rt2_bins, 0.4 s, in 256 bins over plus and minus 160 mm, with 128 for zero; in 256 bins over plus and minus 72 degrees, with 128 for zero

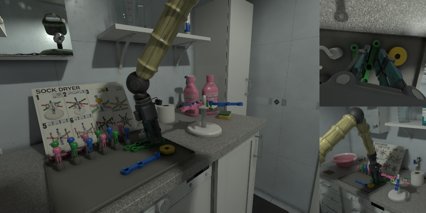R 794 -170 46, -6 -21 -97, -95 30 0, 25. Base. Camera 326 224 307, 71 -67 -22, -69 -72 -5

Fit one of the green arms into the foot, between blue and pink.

0 128 128 117 128 128 128 197 128 128 128
